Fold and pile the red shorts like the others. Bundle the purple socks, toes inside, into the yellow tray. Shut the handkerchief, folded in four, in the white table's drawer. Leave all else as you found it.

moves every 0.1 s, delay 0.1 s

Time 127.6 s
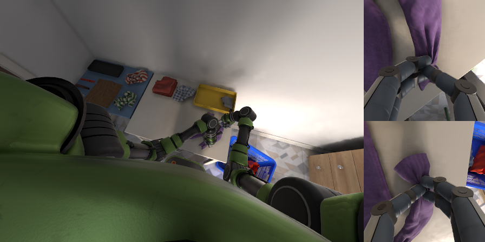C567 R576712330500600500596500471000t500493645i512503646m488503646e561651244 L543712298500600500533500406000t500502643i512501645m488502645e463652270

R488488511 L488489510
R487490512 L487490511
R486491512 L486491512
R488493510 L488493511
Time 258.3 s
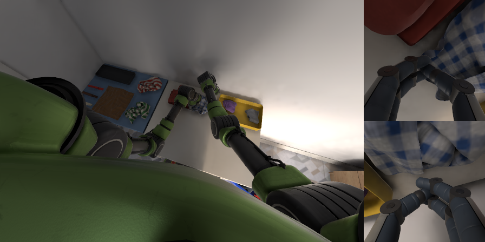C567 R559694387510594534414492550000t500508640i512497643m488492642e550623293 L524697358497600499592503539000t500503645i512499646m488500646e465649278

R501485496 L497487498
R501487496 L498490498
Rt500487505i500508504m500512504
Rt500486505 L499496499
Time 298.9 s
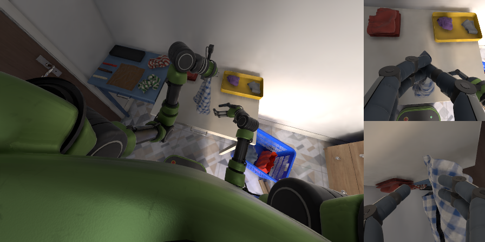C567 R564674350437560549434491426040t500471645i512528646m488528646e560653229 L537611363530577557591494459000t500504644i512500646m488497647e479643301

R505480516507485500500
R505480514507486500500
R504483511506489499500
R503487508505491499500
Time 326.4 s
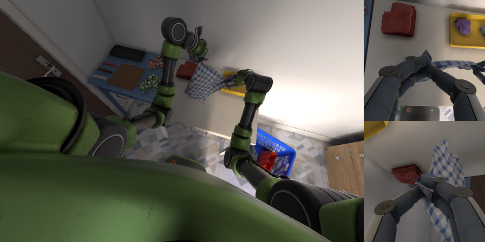C567 R570645375458580544440512421000t500497645i512503646m488503647e565649263 L524614385522585547595493468000t500504644i512500646m488497646e474637315

R510484508494499488500 L498514516497498501500
R509485508494499488500 L498516516497498501500
R509486508494499488500 L498516516497498501500
R508487509494499489500 L499517515497498501500
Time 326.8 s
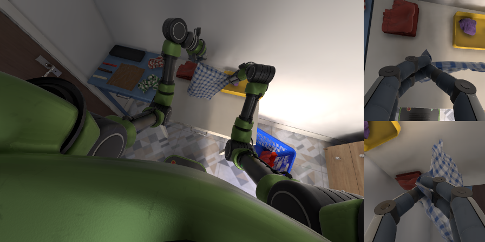C567 R573641377467586539442514420000t500498644i512503646m488503647e566645271 L523619390521587545595493470000t500504644i512500646m488497646e474636317

R507487509494499489500 L500518515497498501500
R506488509494499489500 L501519514498497501500
R506488508495500489500 L501519514498498501500
R505489507495500490500 L502518512498498500500
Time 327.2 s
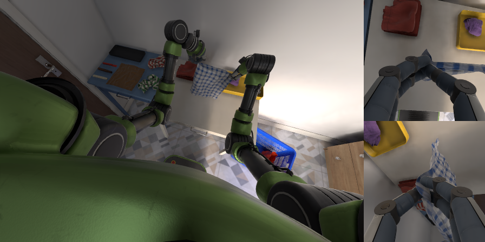C567 R576637380479592532445516418000t500498644i512503646m488503647e566641279 L523625395518589542596493473000t500504644i512500646m488497646e473636317

R503490507496500491500 L502517511498498500500
R502492506496499492500 L502514509498498500500
R502493505497499493500 L502512508
R502495504497499495500 L501509506499499501500
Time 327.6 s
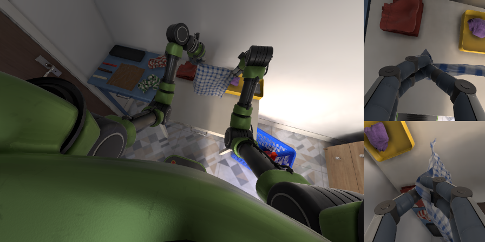C567 R577635383488595527447517417000t500498644i512503646m488503647e565637284 L524631399517590540597492475000t500504644i512500646m488497646e473636317

R501496502498500496500 L501507504
R501497501
L500502500499500500500
L500500499
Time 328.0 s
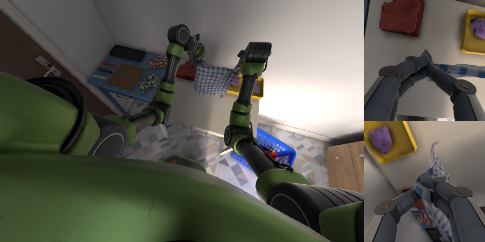C567 R578634384492596525448517416000t500498644i512503646m488503647e564635286 L524633401516590540597493476000t500504644i512500646m488497646e473635317

hold
R500499499
hold
hold
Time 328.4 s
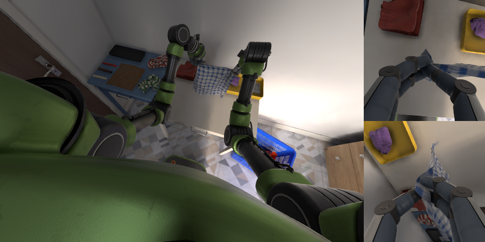C567 R578634384492597525448517417000t500498644i512503646m488503647e564635287 L525633401517591539597493476000t500504644i512500646m488497646e473635318

hold
R501499498
hold
hold
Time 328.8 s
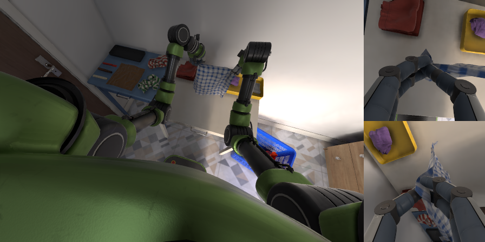C567 R578634384492597525448517417000t500498644i512503646m488503647e564635287 L525633401517591539597493476000t500504644i512500646m488497646e473635318

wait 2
R500500500 L500501500
R501502501 L500503502
R501504503 L501505503
R502507504 L501507504
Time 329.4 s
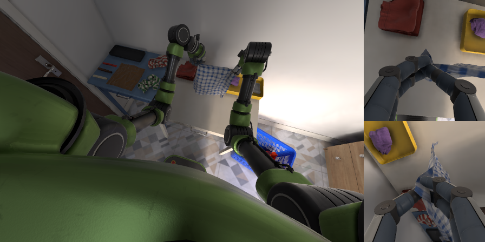C567 R578634384492597525448517416000t500498644i512503646m488503647e564635287 L525634401517591539597493476000t500504644i512500646m488497646e473635318

R502508504 L501509504
R502510504 L501511505
R502511504 L501512505
R502512504 L501513504
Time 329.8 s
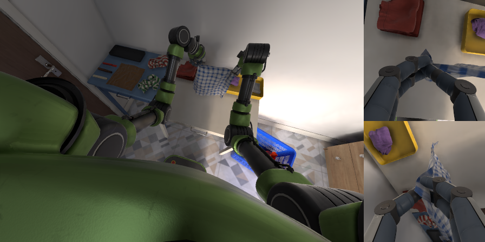C567 R578637385492597525448517416000t500498644i512503646m488503647e565635286 L525637403517591539597493476000t500504644i512500646m488497646e473635318

R501513503 L501513503
R501514501 L500514501
R500513499 L499513498
R499512497 L498513495
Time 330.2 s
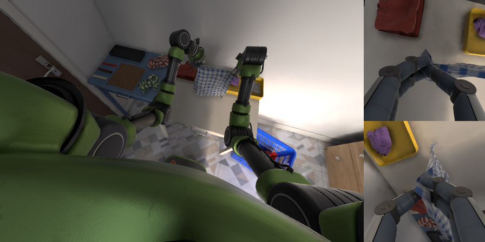C567 R579641387492597525448517416000t500498644i512503646m488503647e564636285 L526641404517591539597493476000t500504644i512500646m488497646e473636317

R498512492 L496512490
R496511487 L495512484
R495511482 L493511479
R494509479 L492511476
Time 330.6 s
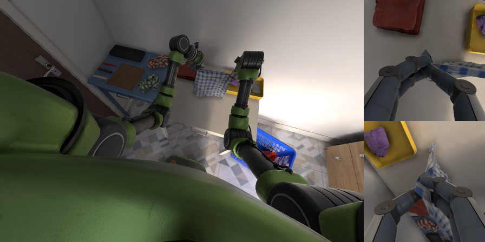C567 R578645385492597525448517417000t500498644i512503646m488503647e564638282 L525645402517591539597493476000t500504644i512500646m488497646e471638314

R493510476 L492510474
R493509476 L492509474
R493509476 L493508476
R494508478499500500500 L493508479499499501500
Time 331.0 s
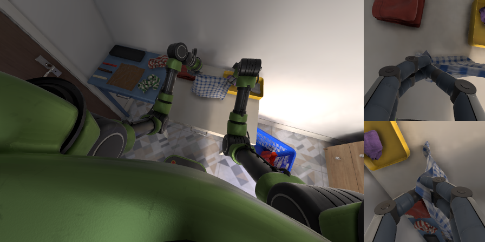C567 R576648379492596525448518417000t500498644i512503646m488503647e563642276 L522649394517591539597493476000t500504644i512500646m488497646e469643307

R494507479 L494507480498499501500
R494506480498500500500 L494506481498499501500
R494506480 L494506481498499501500
R494506481498500500500 L494505481498499501500
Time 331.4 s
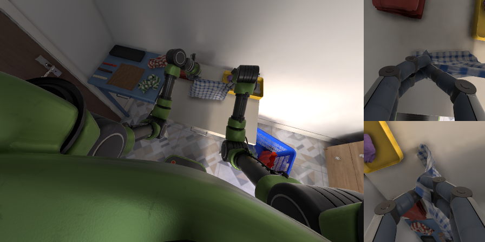C567 R574651372492597524448517416000t500498644i512503646m488503647e562646271 L521651388516591538597493477000t500504644i512500646m488497646e467646302

R494505481 L494505481497499501500
R494505481498500500500 L494504482497499501500
R495504481 L494505483
R495505482498500500500 L494505483498499502500
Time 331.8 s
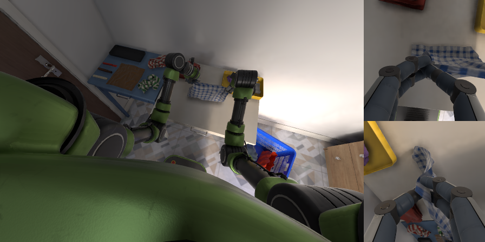C567 R572653367492597523448516416000t500498644i512503646m488503647e561648266 L519653383514592536597493478000t500504644i512500646m488497646e466648298

R495505482498500500500 L494506483498499502500
R495506483 L495506483497499502500
R495506483498500500500 L495507484
R495507483 L495507485497499501500
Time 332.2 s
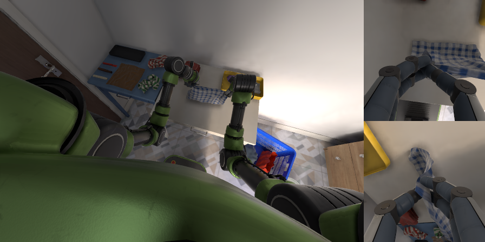C567 R571655361492597521448514416000t500498644i512503646m488503647e560649262 L517655377513593534598494479000t500504644i512500646m488497646e465650294

R495508483498500500500 L495509485
R495509484 L495509486498499501500
R495511485 L495511486498499501500
R495512485499499500500 L495512486497499501500
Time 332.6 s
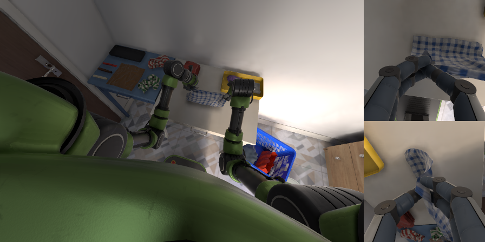C567 R572655359492598519448512415000t500498644i512503646m488503647e563648260 L518655375511594532598495481000t500504644i512500646m488497646e467648292

R496513485498499500500 L495513486497499501500
R496514485 L496514486
R496515486 L496514487498500501500
R496516486499500499500 L496514487498500501500
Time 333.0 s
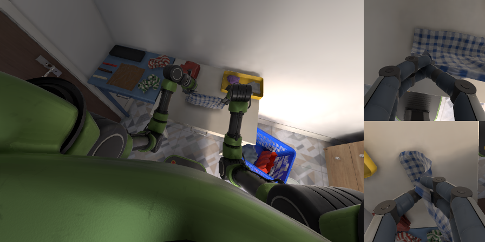C567 R570659354492598518449511415000t500498644i512502646m488503647e562650255 L517660371510595529598495482000t500504644i512500646m488497646e465650288

R496515487 L496514488497500502500
R496515487499500500500 L496514488497499502500
R496515488498500500500 L496515489
R497515488 L496515489497499501500
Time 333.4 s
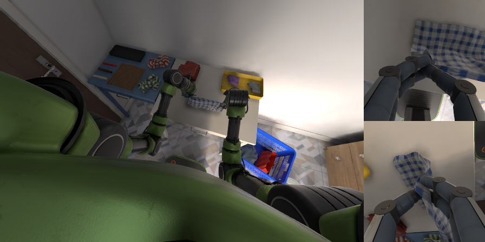C567 R569664350492598517449510415000t500498644i512502646m488503647e562651250 L516664367509596527598496482000t500504644i512500646m488497646e464651285

R497514490498500500500 L497514491
R497513491 L497513491497500501500
R498512492498500500500 L497512492
R498511493 L498510493498500501500
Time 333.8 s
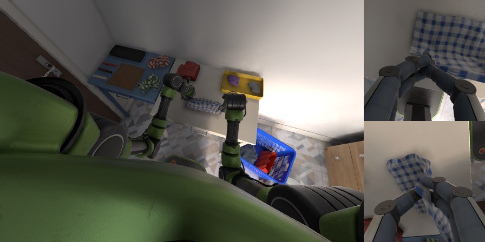C567 R568669347492599515449509414000t500498644i512502646m488503647e561652246 L515669364508597524599496483000t500504644i512500646m488497646e463651281

R499509494 L498509494498500501500
R499509494499500499500 L498508495
R499508495 L498507495
R499507495 L498506496499500500500
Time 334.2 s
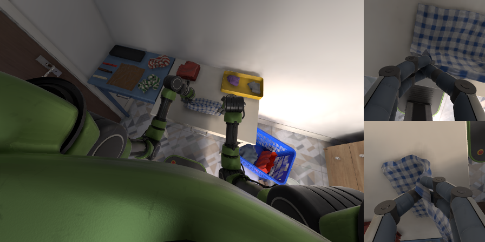C567 R568672346492599513449507414000t500498644i512502646m488503647e561652243 L514672362507597522599497483000t500504644i512500646m488497646e462652280

R499505496499500500500 L499505497499500500500
R499503497 L499504498
L499503498499500500500
hold
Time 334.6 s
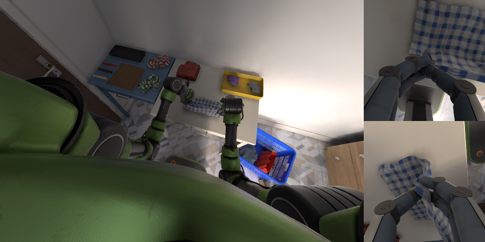C567 R567674345492599512449507414000t500498644i512502646m488503647e561652242 L514674362507598521599497483000t500504644i512500646m488497646e462652279

R500500499 L500500499
L500499499
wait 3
R501500501499500500500 L500500501
R502502503498500500500 L501502503499500501500
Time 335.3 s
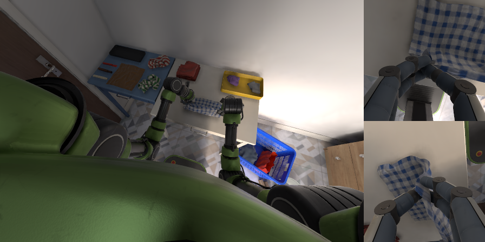C567 R567675344492599512449506414000t500498644i512502646m488503647e561652242 L514675361507598520599497483000t500504644i512500646m488497646e462652279

R503504507497500500500 L501504506
R504506510496499500500 L502506509498501501500
R504508513495499500500 L503508512497501501500
R505510516495498501500 L504510515496501501500
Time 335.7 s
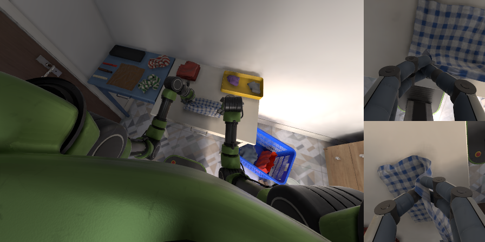C567 R568676346492599509449504414000t500498644i512502646m488503647e561652245 L515676363506598519598497483000t500504644i512500646m488497646e462651281

R505511518494498501500 L504511516496501502500
R506513520493498501500 L504512517496501502500
R506513520493498501500 L505513518496501502500
R507513520493498501500 L505513518495501502500
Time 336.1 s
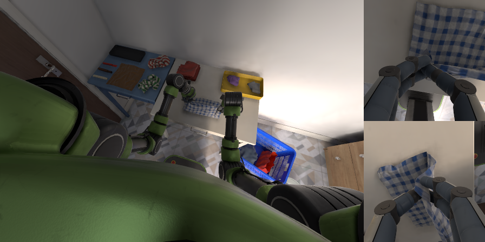C567 R569680352491600502451498413000t500498644i512502646m488503647e562650253 L516679368505599515598498482000t500504644i512500646m488497646e465650286

R506513519493498501500 L505514517495501502500
R506514519493498501500 L504514517496501501500
R506514519493498501500 L504514517496501501500
R506515519493498501500 L504514517496501501500
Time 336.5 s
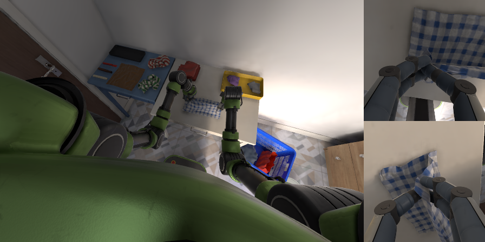C567 R571684358490599494453490412000t500498644i512502646m488503647e563648262 L518684373503600509598499481000t500504644i512500646m488497646e467648293

R506514519493497501500 L504514517496501502500
R506515518493497501500 L504515516496501502500
R507515518494497501500 L504515516496502502500
R506515517494498501500 L505515516496502501500
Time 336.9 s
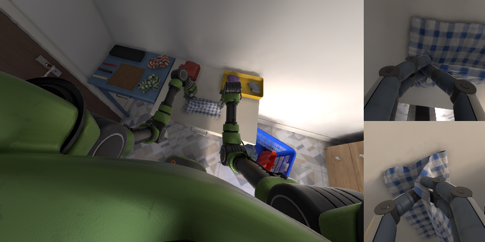C567 R570692362489598486455482412000t500498644i512502646m488503647e561647269 L516691377501600504598500479000t500504644i512500646m488497646e466648298

R506515517493498501500 L505516516496502501500
R506516517493498501500 L504516515496501501500
R506516517493497501500 L504516515496501501500
R505515516494497501500 L504515514496501501500
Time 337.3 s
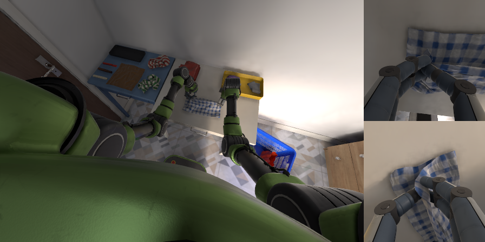C567 R572697367488597478458475413000t500498645i512502646m488503647e562642278 L518697382500600500597500477000t500504644i512500646m488497646e469644305

R505513514495498501500 L504514513496501501500
R504512512495498501500 L503512511497501501500
R503509509496499501500 L502509508498501501500
R503506506497499501500 L501507505
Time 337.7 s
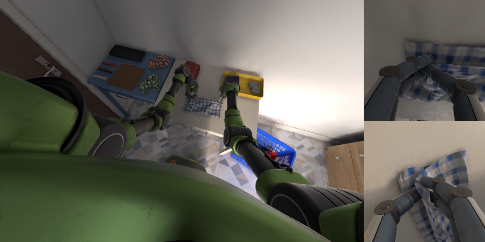C567 R574702372487595471461468414000t500498645i512502646m488503647e564635287 L519702386499600495597500476000t500504644i512500646m488497646e471639312

R502503503 L500504502499500501500
hold
hold
L500499499
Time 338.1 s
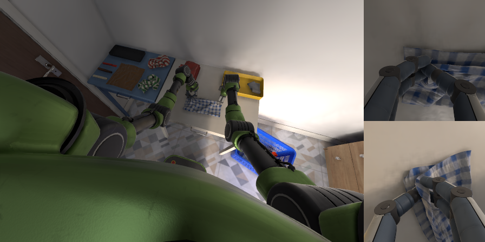C567 R574703374486594468462465414000t500498645i512502646m488503647e565632291 L519704388498600494597500476000t500504644i512500646m488498646e472637315

hold
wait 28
R500500498501500499500 L500500499501500500500
R500501498502500499500 L500502500502500499500
R500503499504500498500 L500503501503500499500
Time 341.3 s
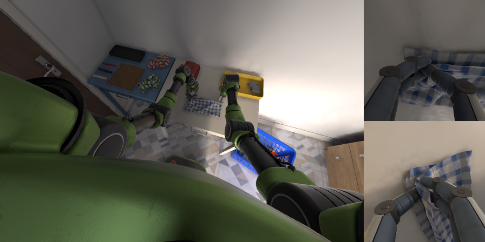C567 R574704374487594469462466414000t500498645i512502646m488503647e565632291 L519704388498600494597501476000t500504644i512500647m488497646e472637315

R501503499505500498500 L500504502503500499500
R500503499505500498500 L500505502503500499500
R500503499505500498500 L501505502503500499500
R500503499505500498500 L500505502503500499500
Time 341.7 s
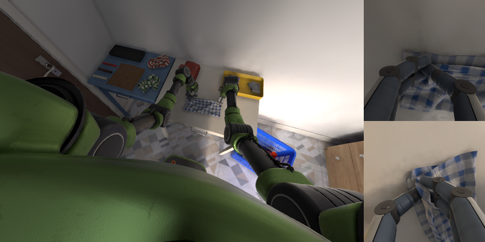C567 R574705374488595473461470413000t500498644i512502646m488503647e564634288 L520705389499600497597500476000t500504644i512500646m488497646e472638314

R500503499504500498500 L500504502503500499500
R501502499503500498500
L500501500
hold
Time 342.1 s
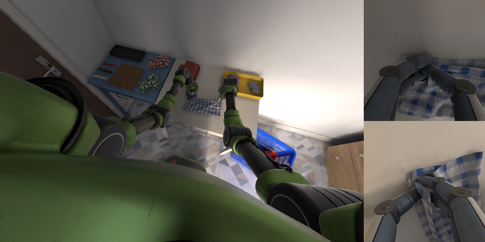C567 R574706374490597477461475412000t500498644i512502646m488503647e563636286 L520707390500600500597500476000t500504644i512500646m488497646e472638314

hold
R500499498
hold
R500499500501500500500t500524484i500481489m500480488 L498499499t500477485i500518488m500519489
R501499502502500499500t500506494i500496496m500495495 L497500499t500495495i500501496m500502497
R502500505504500499500t500487500i500513500m500512499 L496500500t500514500i500482500m500485500
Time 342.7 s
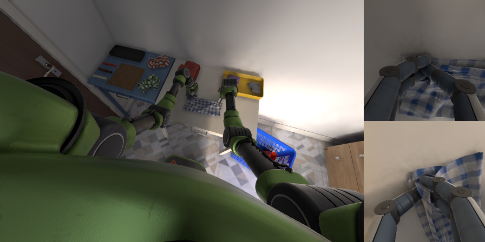C567 R574706374491597478460476411000t500498644i512502646m488503647e563636285 L520707390500600500597500476000t500504644i512500646m488497646e472638314

R503500506505500498500t500481502i500517501m500516500 L495500500t500520502m500480501
R503500507506500498500t500479503i500519501m500518501 L494499501t500524504i500477502m500478502
R503499508506500497500t500488502i500511501m500510501 L494499501t500515502i500482501m500487501
R503499508507500497500t500497500i500504500m500504500 L494499500t500505500i500492500m500496500
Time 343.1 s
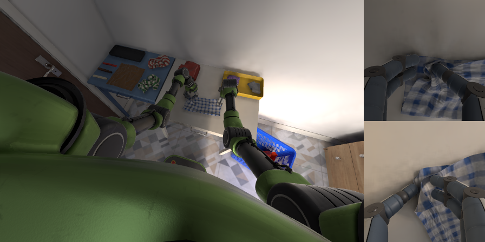C567 R575706377493598483460481410023t500479646i512519647m488519647e563637285 L518707390500600500597500476026t500523645i512482646m488478647e471638314

R503500508507500497500m500499500 L495499500t500501500
R503500509i500499500m500499500 L496499500i500501500
R504500509t500501500 L497499500t500499500m500501500
R504499511 L497499500t500498500
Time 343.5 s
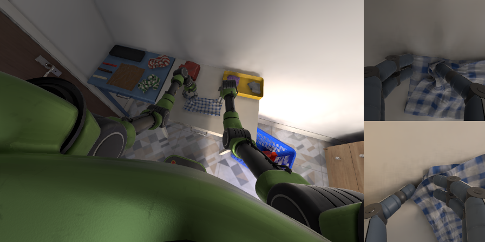C567 R576707380496599489460488409025t500478646i512521647m488520647e563637284 L517707391500600500597500476033t500526645i512476646m488476646e471638314

R505499510
R504498511501500500500 L498499500
R504498509
R503496507 L499496499
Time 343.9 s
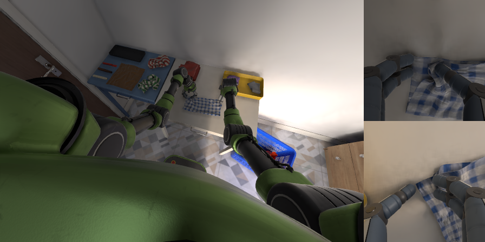C567 R578707383496599490460489409025t500479646i512520647m488520647e564635287 L516707391500600500597500476030t500524645i512477646m488477646e470638314

R502492505 L500492498
R501488503 L500487498
R500483501 L500483498
R500479500 L500479499
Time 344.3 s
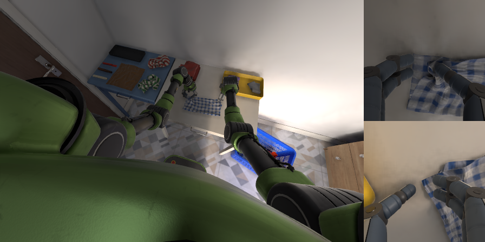C567 R579704385496599490460489409025t500479646i512520647m488520647e564633289 L516705391500600500597500476030t500524645i512477646m488477646e470639314

R500476499 L500476499
R500476499 L500476499
R500478498 L500477499
R500483498 L500482499
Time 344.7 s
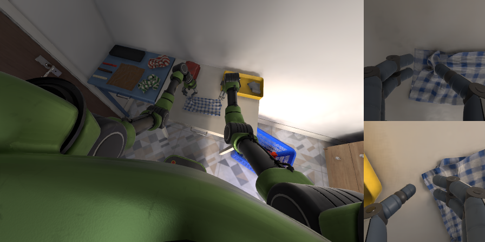C567 R579697386496599491459490409025t500479646i512520647m488520647e564633289 L516698391500600500597500476030t500524645i512477646m488477646e470639313

hold
hold
hold
hold
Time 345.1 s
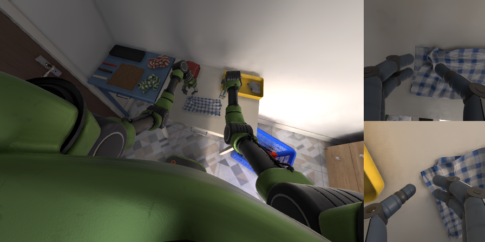C567 R579694386496599490460490409025t500479646i512520647m488520647e564634289 L516694391500600500597500476030t500524645i512477646m488477646e470639313

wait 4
R499499497501500499500
R497499495502500499500
R495499491504500498500
R493499488506500498500
R491500484507500497500 L500498498
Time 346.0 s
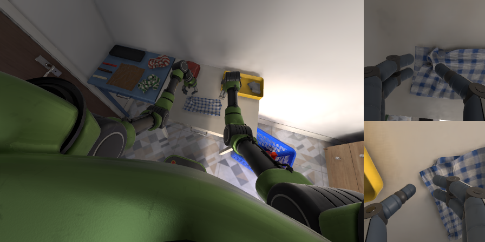C567 R578694385497600492459491409025t500479646i512520647m488520647e563635286 L516694391500600500597500476030t500524645i512477646m488477646e470639313

R490501482508500497500
R488502480508500496500
R488503479508500496500 L500499499
R487504478508500496500
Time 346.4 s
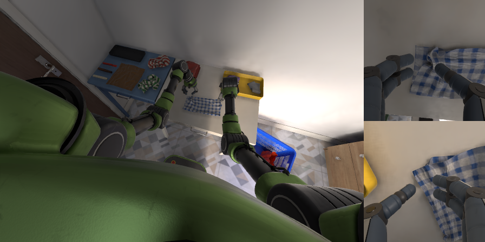C567 R575695380500600500459500409025t500479646i512520647m488520647e561642277 L516694391500600500597500476030t500524645i512477646m488477646e470639313

R487505477508500496500
R487505476509500496500
R487506475508500497500
R487509474507500497500
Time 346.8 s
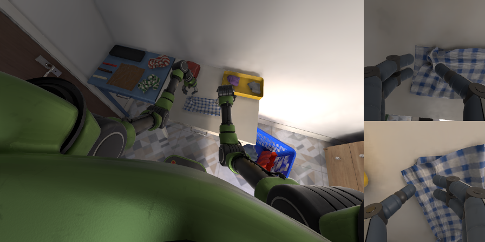C567 R571696373505599509459510409025t500479646i512520647m488520647e558648266 L516694391500600500597500476030t500524645i512477646m488477646e470639313

R488512472505500498500
R489517473
R492519474
R495519480
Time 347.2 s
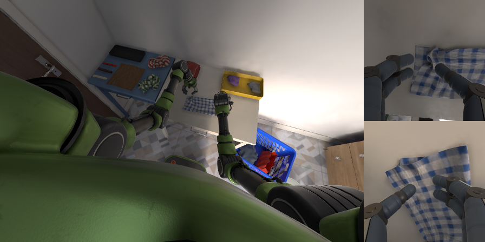C567 R567700366507598516460517410025t500479646i512520647m488520647e557652254 L516694391500600500597500476030t500524645i512477646m488477646e470639313

R498516485
hold
R500505495
R500501497
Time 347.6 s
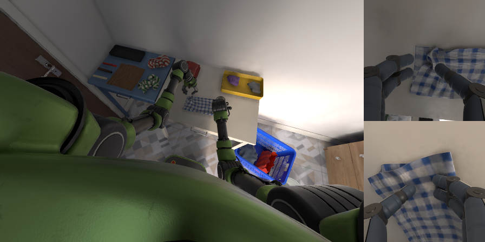C567 R566705360507598516460518410025t500479646i512520647m488520647e557653249 L516694391500600500597500476030t500524645i512477646m488477646e470639314

R501500496
R502499494
R503499491
R503499490
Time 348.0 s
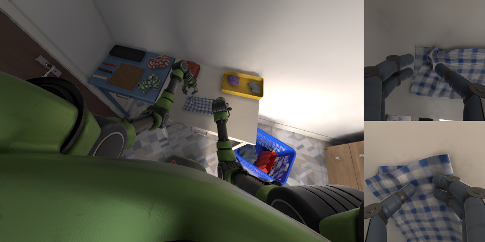C567 R566706360507598516460518410025t500479646i512520647m488520647e557654248 L516694391500600500597500476030t500524645i512477646m488477646e470639314

R503500489
R503500490
R503499490
R503499490
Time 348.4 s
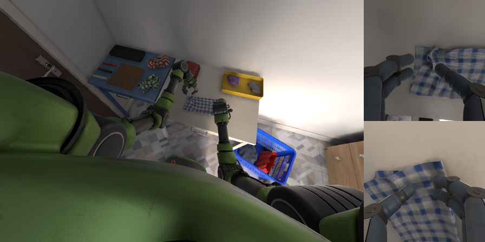C567 R567706356507598516460517410025t500479646i512520647m488520647e557654245 L516694391500600500597500476030t500524645i512477646m488477646e470639314

R502499490
R502499491
R502499493
R501500495
